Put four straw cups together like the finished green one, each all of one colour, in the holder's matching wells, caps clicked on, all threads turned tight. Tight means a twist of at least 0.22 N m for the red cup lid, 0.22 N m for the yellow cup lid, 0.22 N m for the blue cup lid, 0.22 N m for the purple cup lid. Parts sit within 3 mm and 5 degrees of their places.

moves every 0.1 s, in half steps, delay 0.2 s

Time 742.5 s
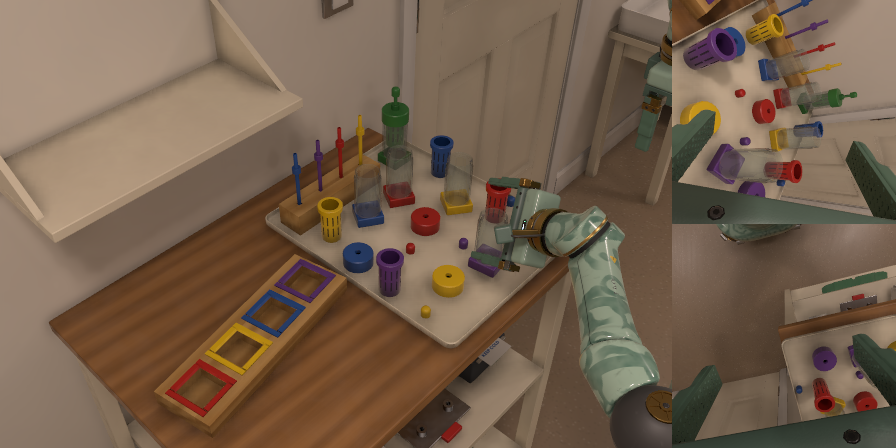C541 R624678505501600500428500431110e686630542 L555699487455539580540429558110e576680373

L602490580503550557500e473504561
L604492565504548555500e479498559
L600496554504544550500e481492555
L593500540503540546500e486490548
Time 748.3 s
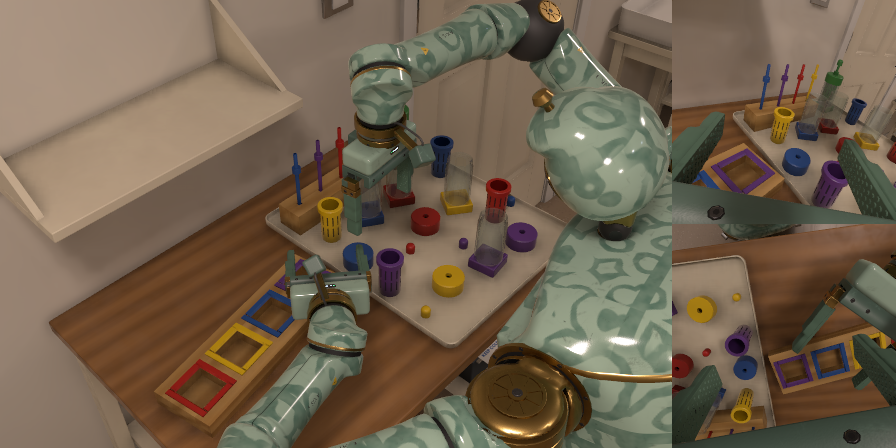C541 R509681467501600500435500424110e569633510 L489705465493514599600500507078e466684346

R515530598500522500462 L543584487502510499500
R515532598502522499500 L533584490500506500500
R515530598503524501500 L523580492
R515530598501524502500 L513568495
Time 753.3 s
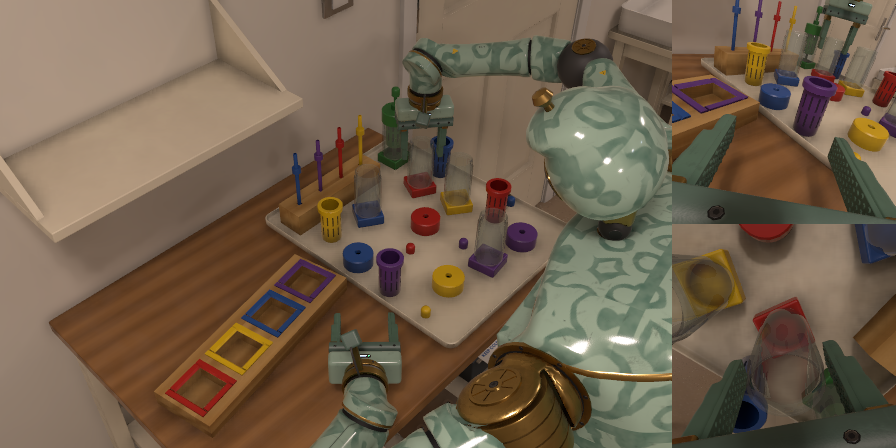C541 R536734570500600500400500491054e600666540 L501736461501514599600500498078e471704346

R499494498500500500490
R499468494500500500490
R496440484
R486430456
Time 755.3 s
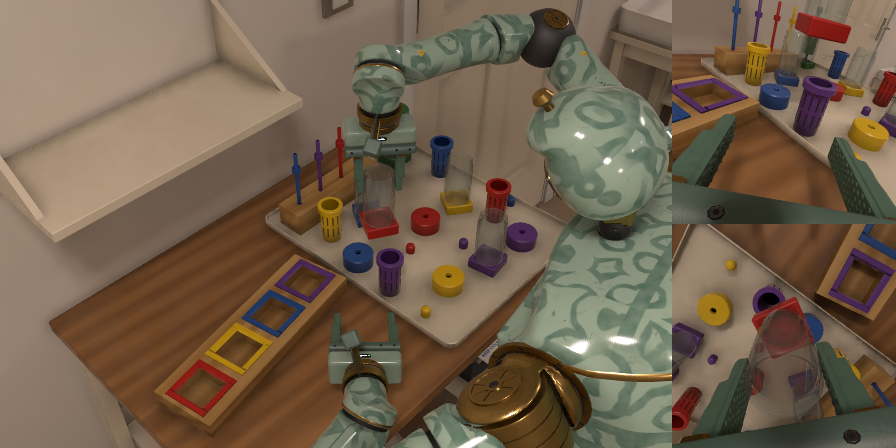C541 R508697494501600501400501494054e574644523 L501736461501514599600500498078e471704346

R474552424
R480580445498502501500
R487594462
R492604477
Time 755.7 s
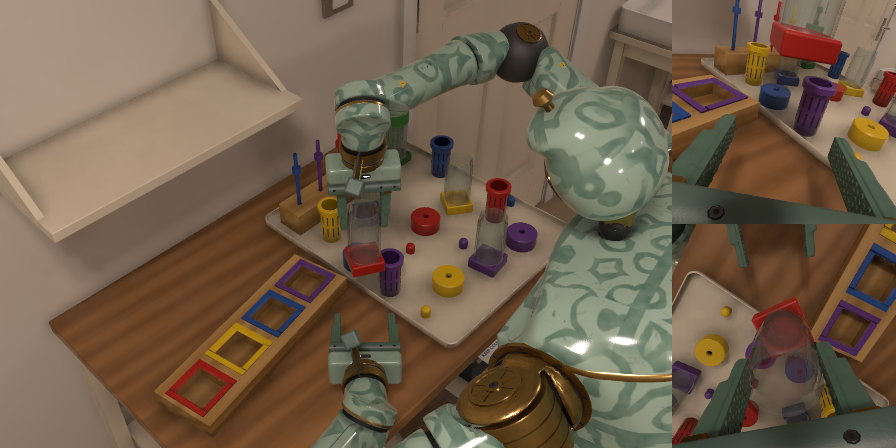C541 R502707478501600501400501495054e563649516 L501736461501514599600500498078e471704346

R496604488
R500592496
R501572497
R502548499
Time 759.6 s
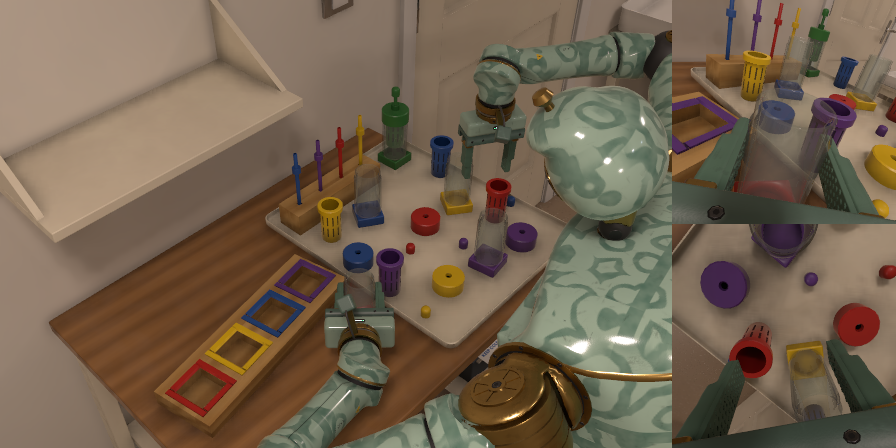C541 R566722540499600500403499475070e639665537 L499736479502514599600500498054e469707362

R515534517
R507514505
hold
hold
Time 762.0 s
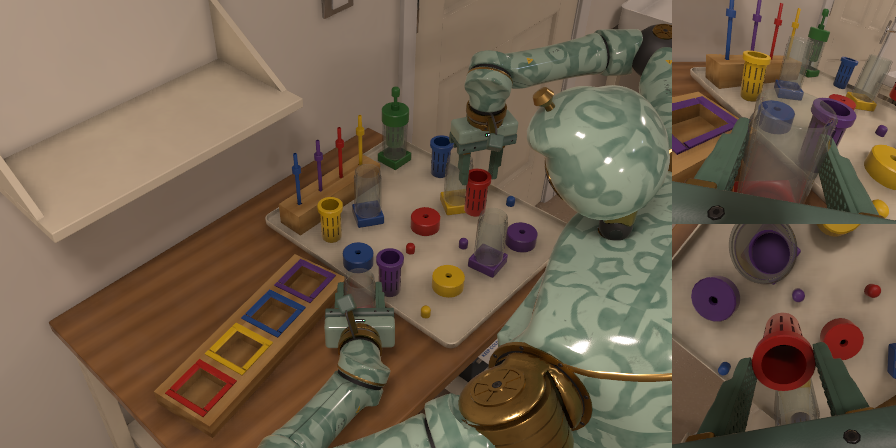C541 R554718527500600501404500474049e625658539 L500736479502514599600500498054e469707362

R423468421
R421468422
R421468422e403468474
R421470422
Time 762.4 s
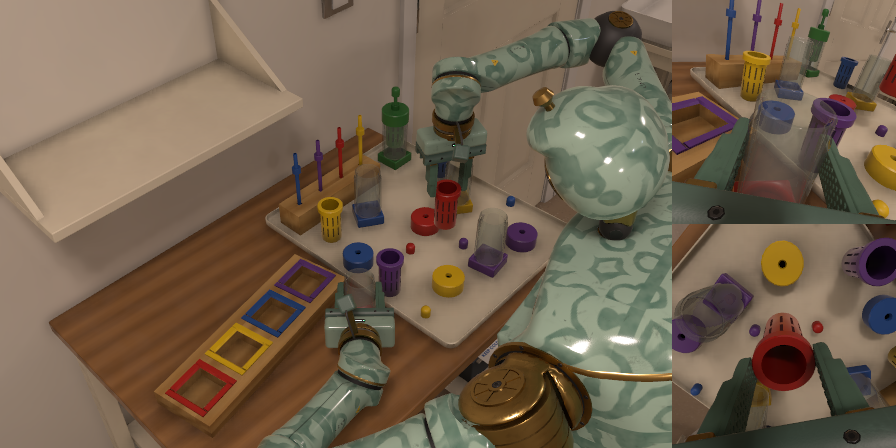C541 R539712512500600501404500474049e609653538 L499736479502514599600500498054e469707362

R421468422
R421468422
R421470422
R421476422
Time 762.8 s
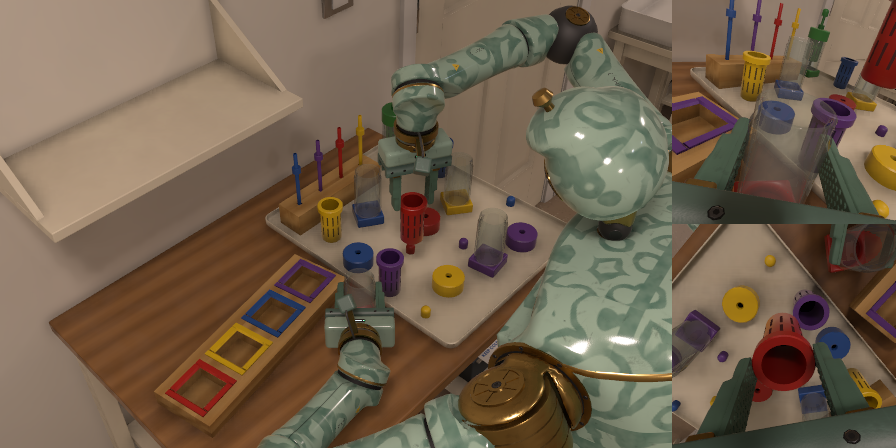C541 R520704494500600501404500474049e583646529 L499736479502514599600500498054e469707363

R421484422
R432502434
R451524453
R474530475
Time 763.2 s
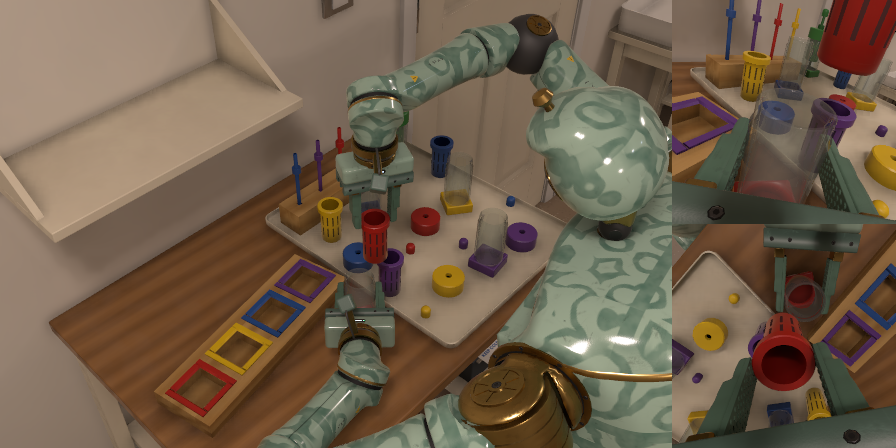C541 R504701478500600501404500474049e565644516 L499735479502513599600500498054e469707363

R491518491498500501500
hold
hold
hold
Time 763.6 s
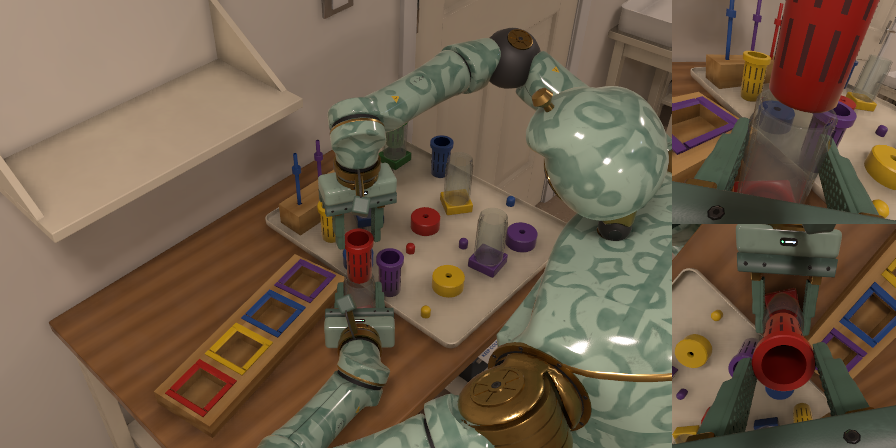C541 R501706474500600500404500474049e561647513 L499736479502514599600500498054e469707362

hold
R501500502
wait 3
R501506502
R499514503
R499524503
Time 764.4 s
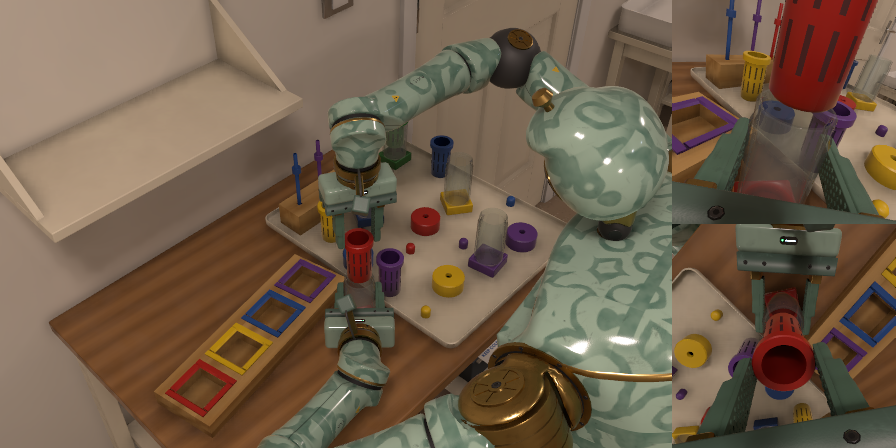C541 R501706475500600500404500474049e561647514 L499736479502514599600500498054e469707362

R500534500
R500542500
R502546499
R502548499
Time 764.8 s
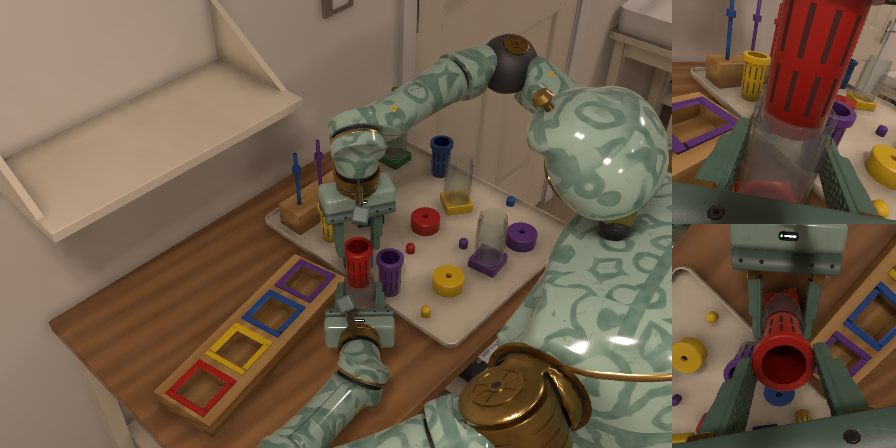C541 R500713475500600500404500474049e560651515 L499736479502514599600500498054e469707362

R500550500
R500544500
R500536500
R502520499
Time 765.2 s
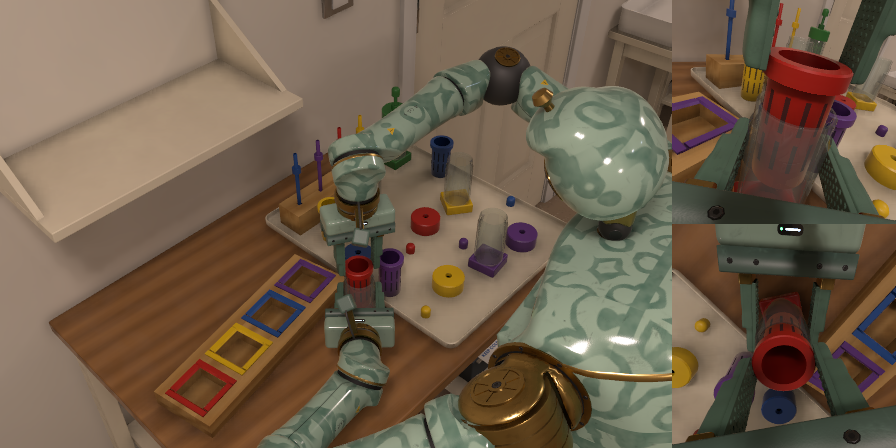C541 R500723475500600500404500474049e559656515 L499736479502514599600500498054e469707362

hold
R501504502
hold
R500500500500500500500
hold
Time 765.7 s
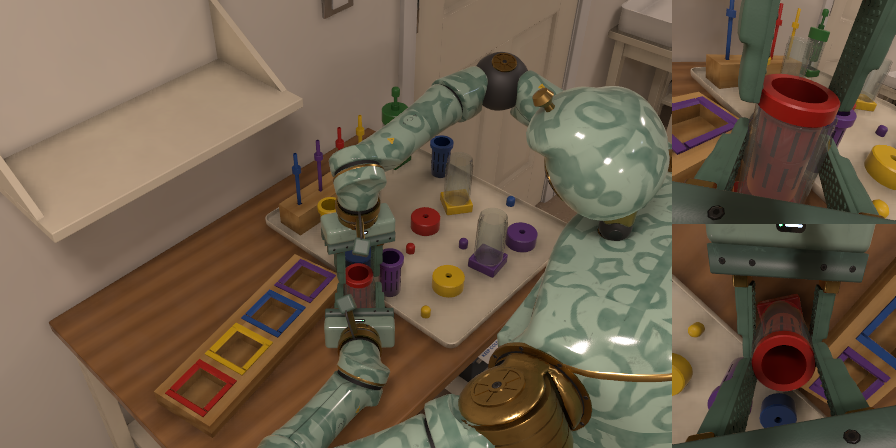C541 R500726475499600500404499474049e559658516 L499736479501514599600500498054e469707363

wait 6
R500500500500500500516
hold
hold
R505482504
R510460515500502500500
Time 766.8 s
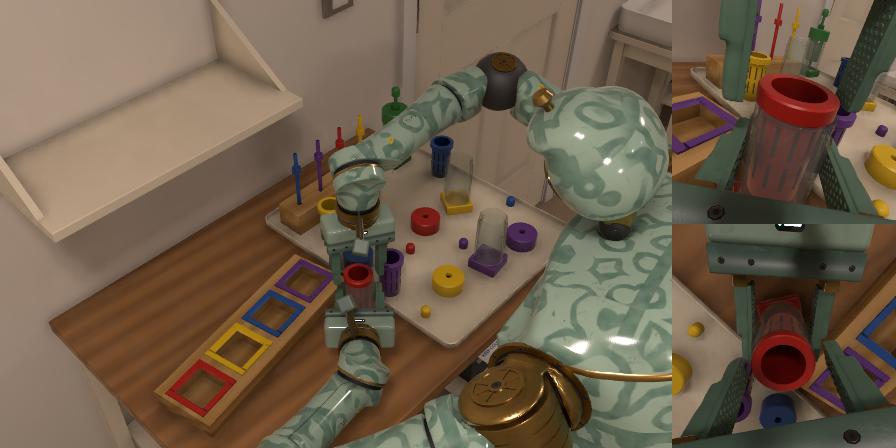C541 R500726475499600500404499474065e559658516 L499736479501514599600500498054e469707362

R523462540500506500500
R539488570500510500500
R548514588499512498500
R550530591499514498512
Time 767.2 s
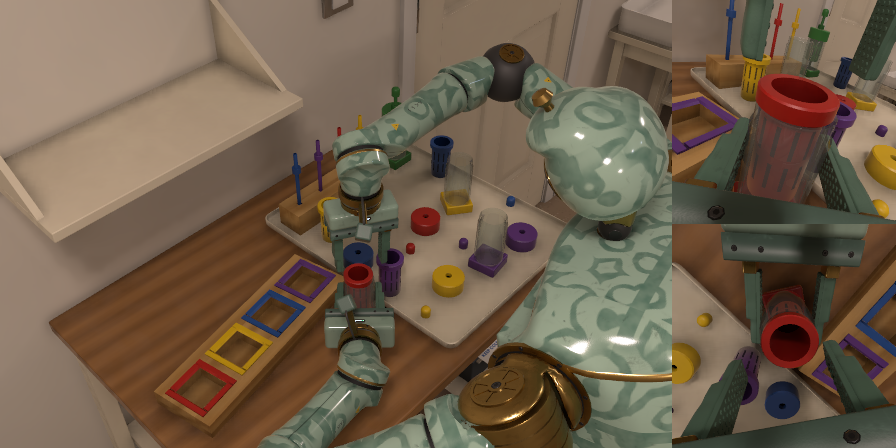C541 R504720481499600500403499476065e566655521 L499736478502514599600500498054e469707362

R548536588502514499500
R548536588502516499500
R548536588500516500500
R548536588499516498500
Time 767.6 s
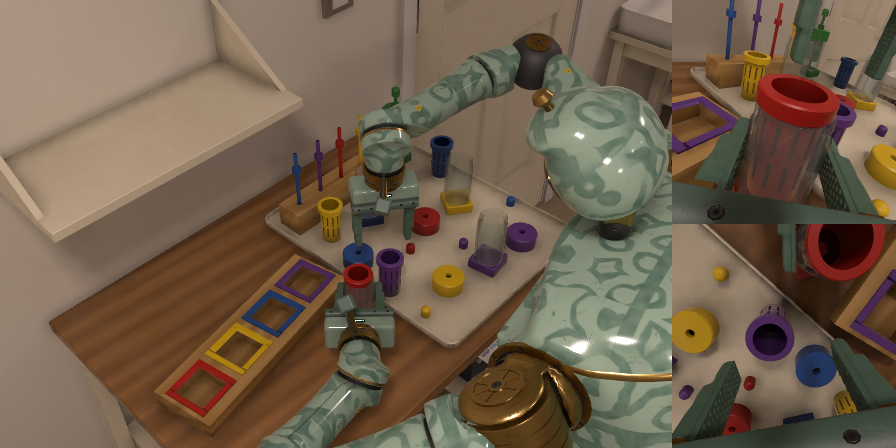C541 R514727500499600500401499486077e580659532 L499736479502514599600500498054e469707362

R548538588501516497500
R548538588502516499500
R547536586500514500500
R546534584500512500500
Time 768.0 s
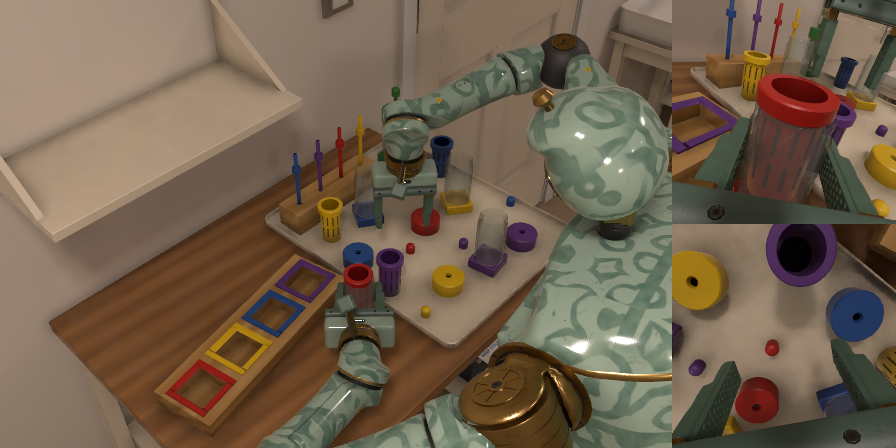C541 R524735519500600500400500499077e594664538 L499736478502514599600500498054e469707362

R541532574502510499500
R531524560502508499500
R521514536
R509506513
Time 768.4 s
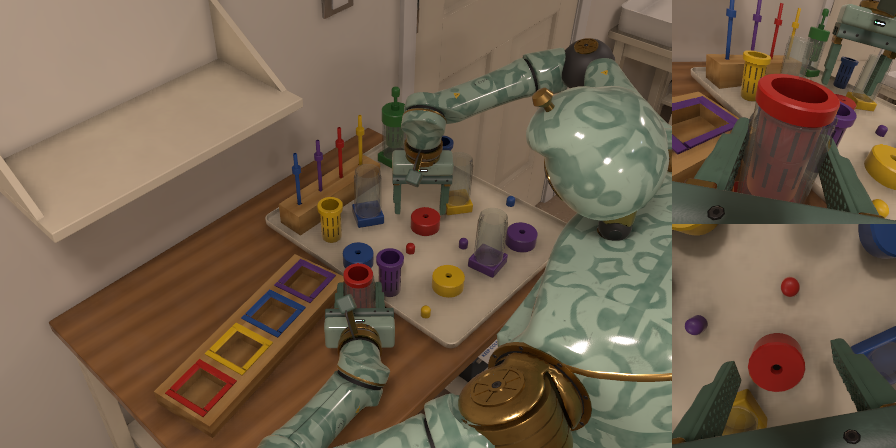C541 R534742536500600500400500507077e603667541 L499736479501514599600500498054e469707362

hold
hold
hold
R500502500
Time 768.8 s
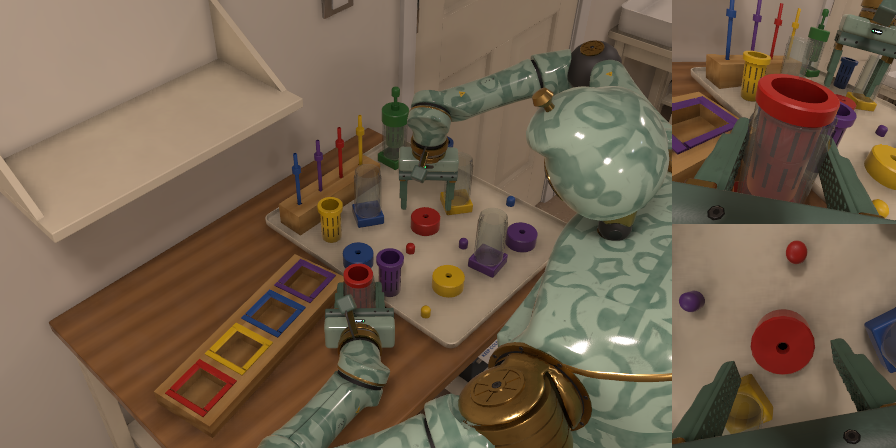C541 R535744539501600500400501508077e604668541 L499736479502514599600500498054e469707362

R500518500
R502536499501502502500
R501540497
R501534497
R502522499
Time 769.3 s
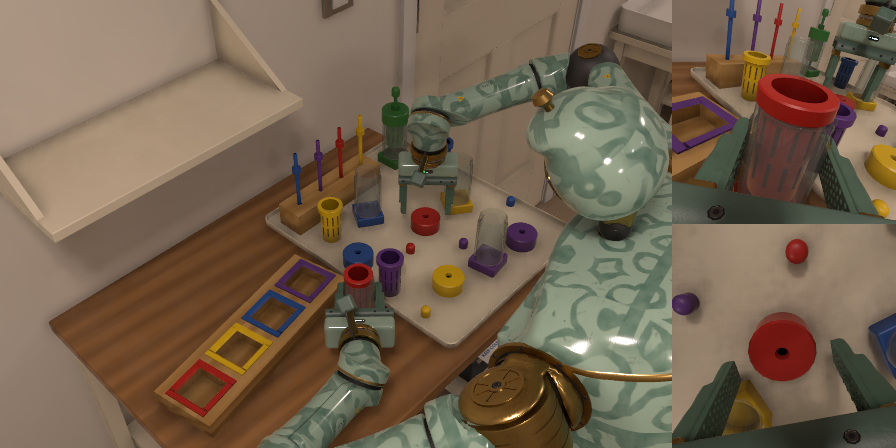C541 R536749539500600500400500509077e604671541 L499736479502514599600500498054e469707362

R502514499501500502460
R500506500501500502460
R500500500500500500460
R500500500500500500490
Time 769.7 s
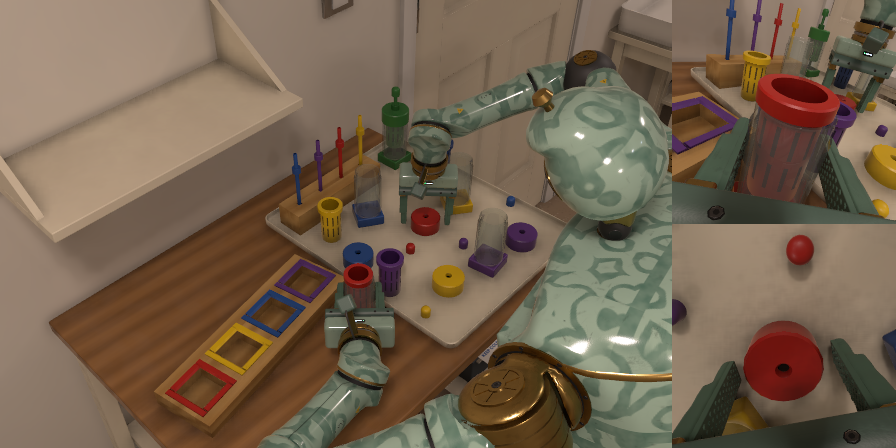C541 R536753539500600501400500509059e604673541 L499736479502514599600500498054e469707362

R499494498500498500490
R500470496500494500490
R497442490500486500500
R486424473500472500500
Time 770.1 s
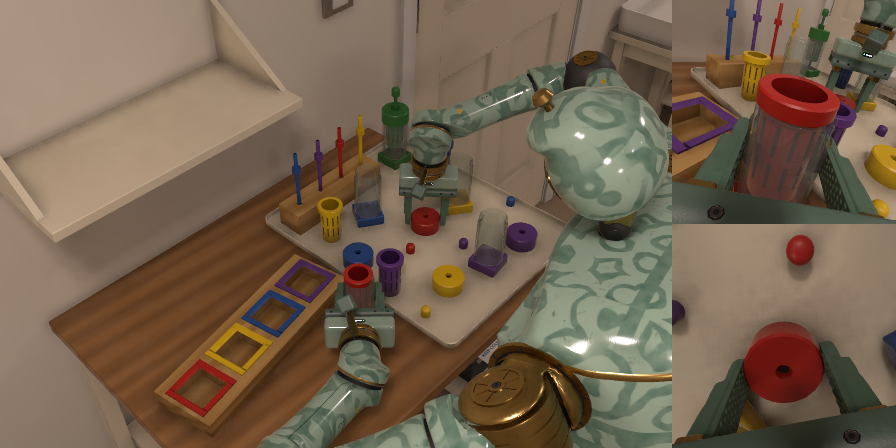C541 R536752539500600500400500508059e604672541 L499736479502514599600500498054e469707362

R475420452500458500500
R466430434499448498500
R460444424499442498500
R455456418500438500500
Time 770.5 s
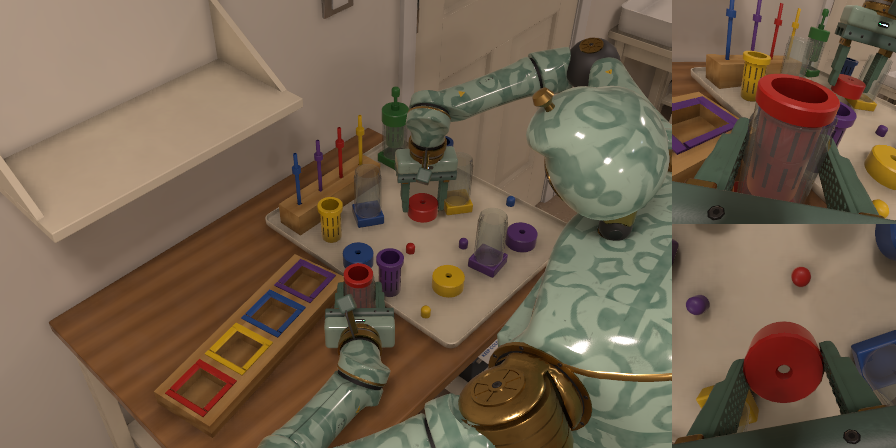C541 R532737532499600501401499484059e601663540 L499736479502514599600500498054e469707362

R453460414500436500500
R455464413500434500500
R455464413500432500500
R453466414500432500500
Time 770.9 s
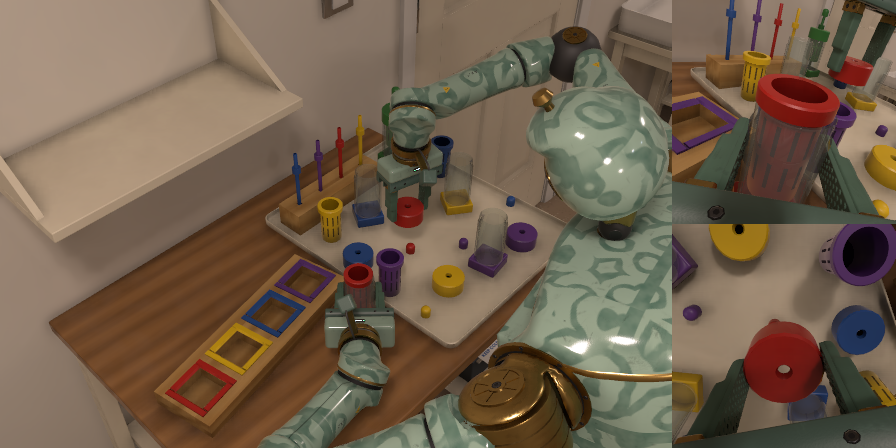C541 R522727514500600500419500441059e588657535 L499736479502514599600500498054e469707362

R453466414500434500500
R453466414498436501500
R455468413498440501500
R455478413500446500500
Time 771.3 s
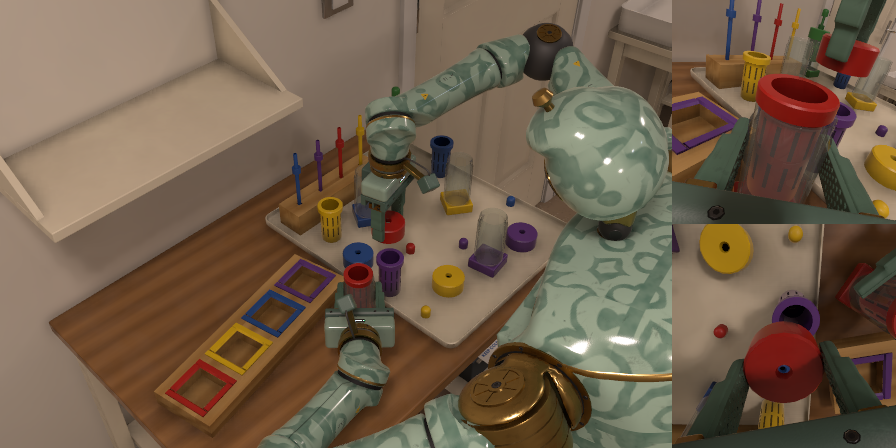C541 R512720496500600500458500409059e574652526 L499736479502513599600500498054e469707363

R456490419500452500500
R466512439498464501500
R481528463499476503500
R492522484501488502500
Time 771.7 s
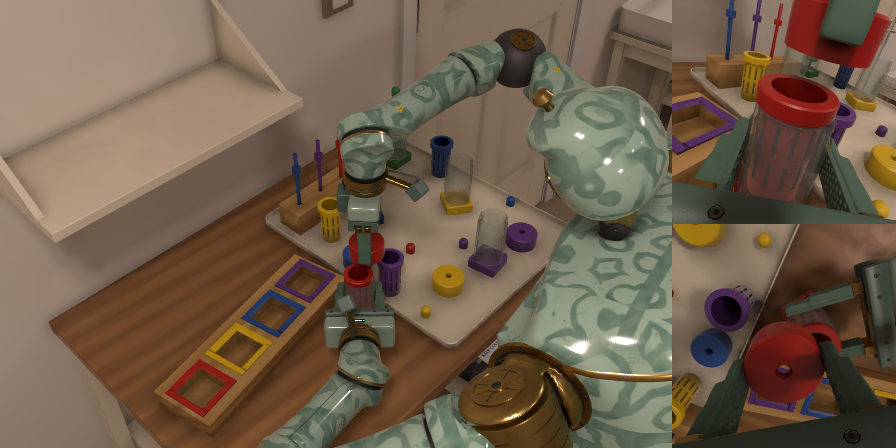C541 R502716478501600500496500400059e561650515 L499735479502513599600500498054e469707363

hold
hold
hold
R503504501
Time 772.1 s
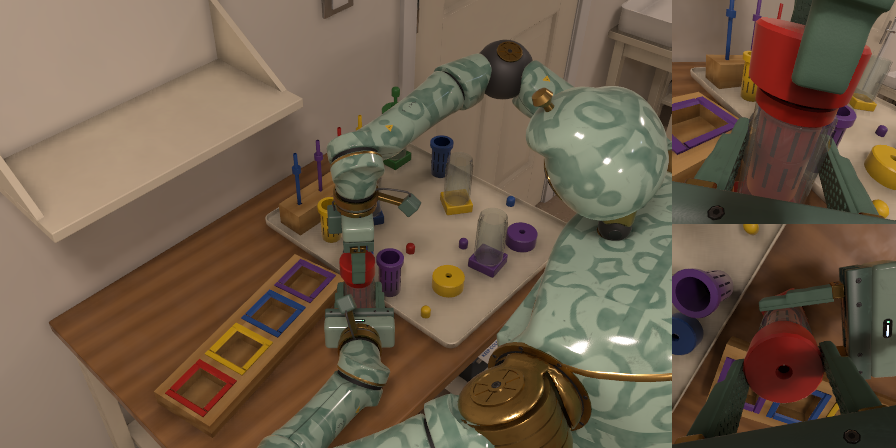C541 R500720475500600500504500400059e559652514 L499736479502514599600500498054e469707362

R503508501
R503510501
R502512499
R502514499
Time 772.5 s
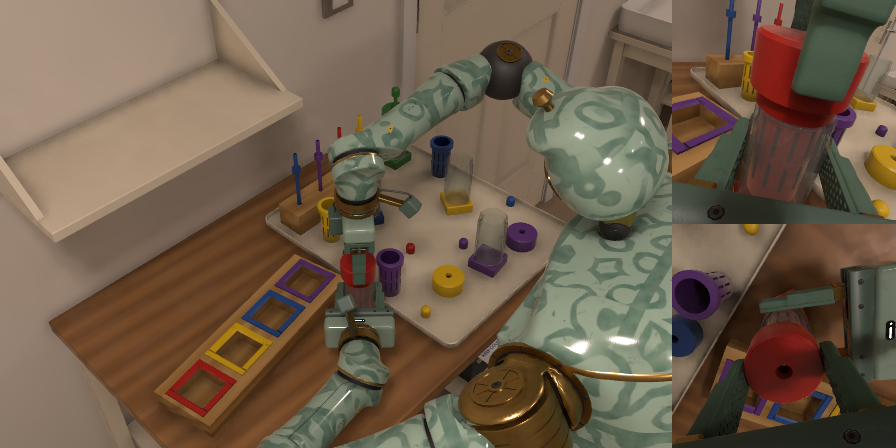C541 R500722475500600500504500400059e559653514 L499736479502513599600500498054e469707362

R502514499
R502512499
R502512499500508500500
R502512499500546500500
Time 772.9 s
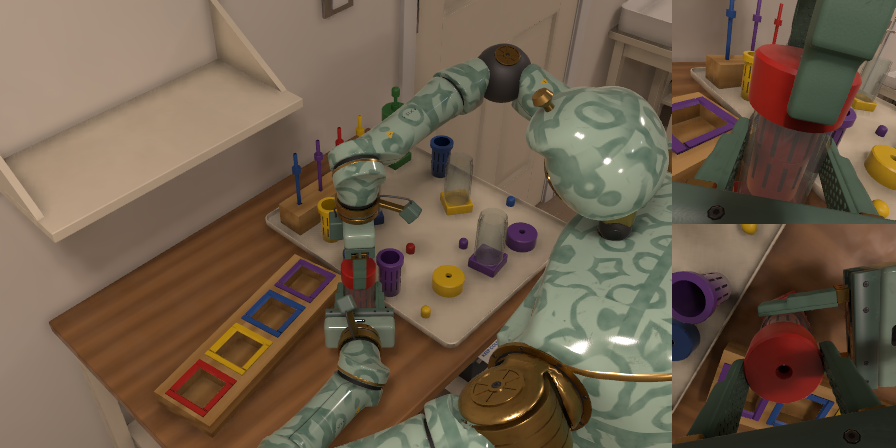C541 R501724475500600499504499400059e559654515 L499735479502513599600500498054e469707362

R500512500500588500500
R499506503500608500500
R499506503500612500500
R499506503500612500500
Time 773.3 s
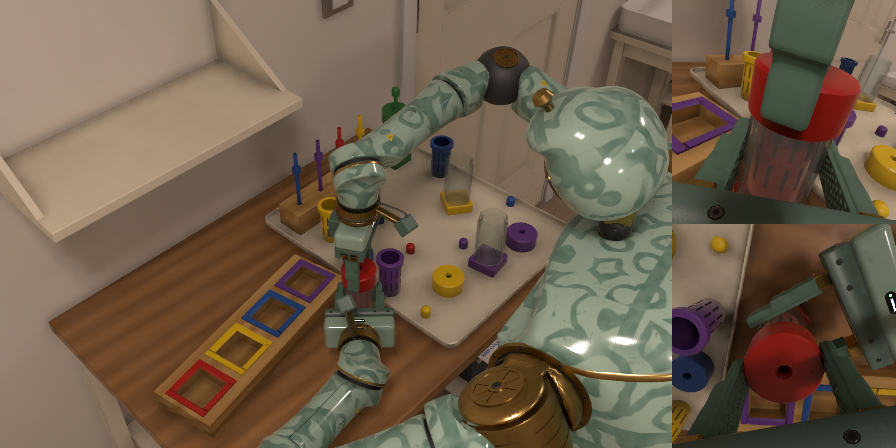C541 R501725474500600499452499412059e559656515 L499735479502513599600500498054e469707362

R499506503500612500500
R499506503500612500500
R499506503500612500500
R499506503498612501500
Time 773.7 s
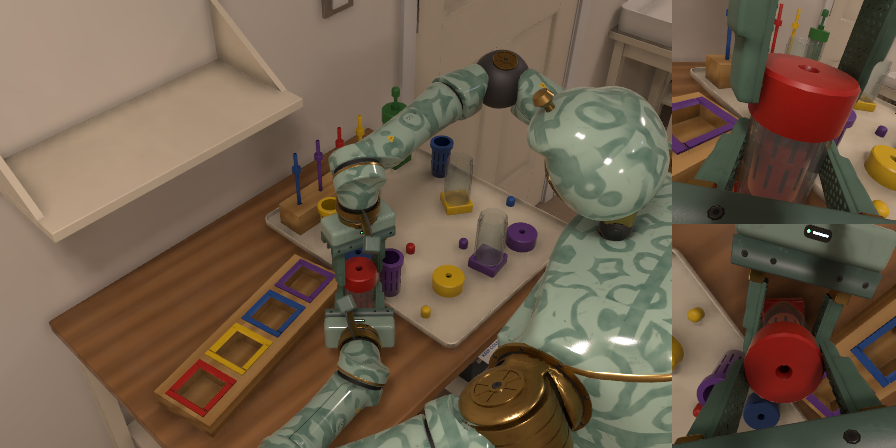C541 R501725474500600500403500476059e559658515 L499735479502513599600500498054e469707362

R499506503499612503500
R498506501501614502500
R498506501500612500500
R499506503501612502500
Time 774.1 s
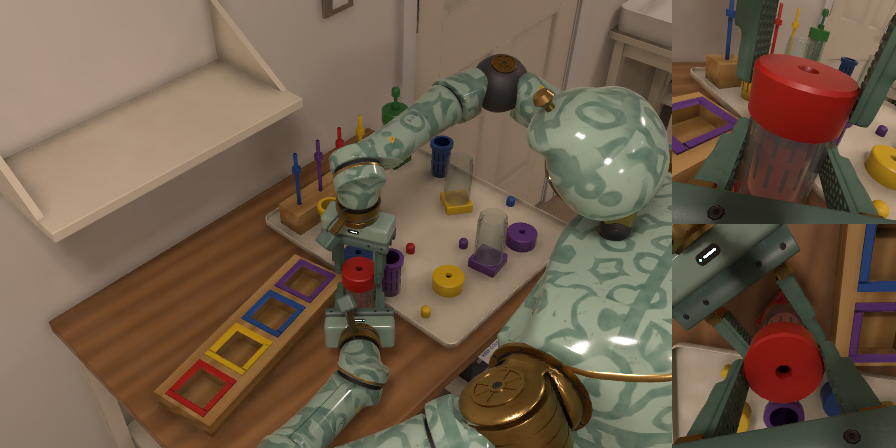C541 R501725474500600500417500556059e559660516 L499735479502513599600500498054e469707362

R499506503501614502500
R499506503500612500500e497526504
R499506503500612500500
R499506503501614502500
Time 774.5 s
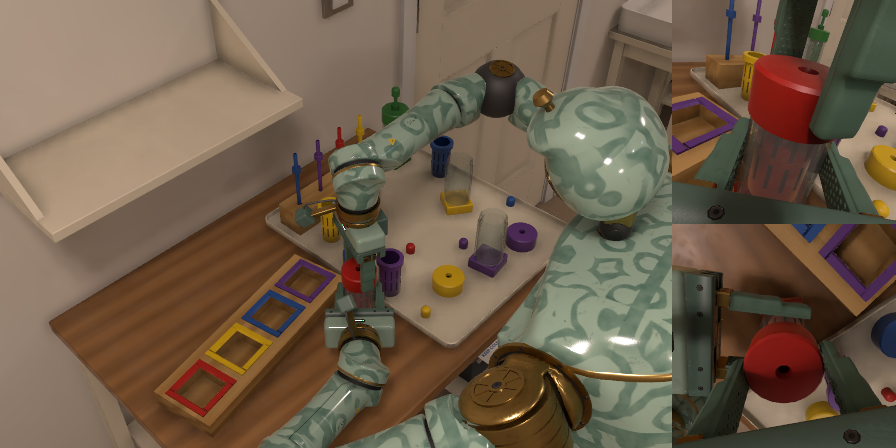C541 R501725474501600500475500597059e558662517 L499735479502513599600500498054e469707362

R499506503501614502500
R499506503500612500500
R499506503500612500500
R499506503500612500500
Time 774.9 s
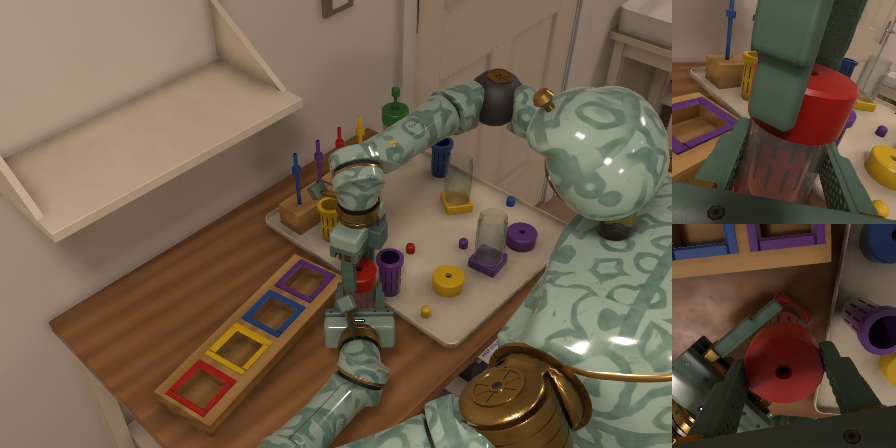C541 R501725474501600500563499578059e558668517 L499735479502513599600500498054e469707363

R499506503500612500500
R499506503500614500500e498534501
R499506503500614500500
R499506503500612500500
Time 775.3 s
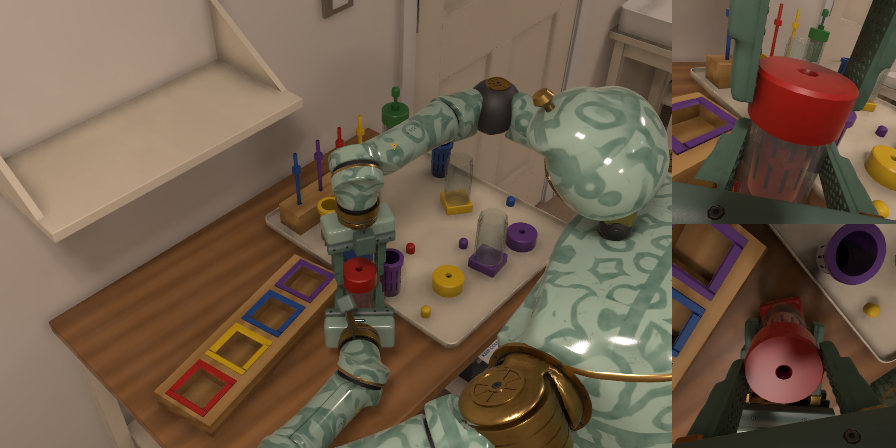C541 R501726474501600500600499506059e558673518 L499735479502513599600500498054e469707363

R499506503500612500500
R499506503501614502500
R499506503501612502500
R499506503499612503500
